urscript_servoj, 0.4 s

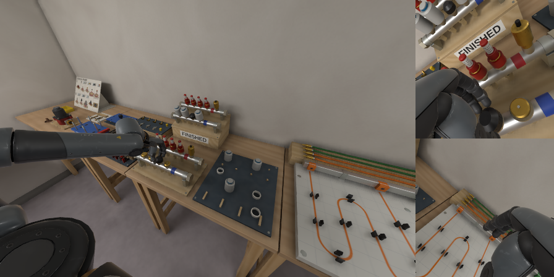R joints 75 138 -42 133 121 -69 27, 401 -365 403, -1 0 -100, 100 0 -1, 96, tips 17 -13 122, 29 106 123, 6 107 125, -18 107 121. L joints 73 114 -95 126 69 -38 47, 496 436 113, -9 0 -100, -99 -10 9, 39, tips 16 -19 124, 26 -74 125, 6 -74 125, -13 -40 66. Torso joints 664. Base. Head 22 36. Camera 131 33 575, 75 30 -58, 37 -93 0
servoj([1.3014, 2.4082, -0.7312, 2.3281, 2.1152, -1.1973, 0.4682]) # right
rq_move(0) # right
set_thumb([0.017, -0.013, 0.122]) # right
set_index([0.029, 0.106, 0.123]) # right
set_middle([0.006, 0.107, 0.125]) # right
set_ring([-0.018, 0.107, 0.121]) # right
servoj([1.2710, 1.9855, -1.6589, 2.1920, 1.2097, -0.6596, 0.8143]) # left
rq_move(152) # left
set_thumb([0.016, -0.019, 0.124]) # left
set_index([0.026, -0.074, 0.125]) # left
set_middle([0.006, -0.074, 0.125]) # left
set_ring([-0.013, -0.040, 0.066]) # left
set_torso([0.664])
set_base([0.000, 0.000, 0.0000])
set_head([0.3840, 0.6210])

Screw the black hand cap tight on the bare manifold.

servoj([1.3006, 2.4070, -0.7312, 2.3277, 2.1140, -1.1967, 0.4689]) # right
servoj([1.2393, 1.8572, -1.6056, 2.2308, 0.9650, -1.1419, 1.7703]) # left
rq_move(151) # left
set_thumb([0.017, -0.019, 0.124]) # left
set_index([0.026, -0.075, 0.125]) # left
set_base([0.000, 0.000, 0.0001])
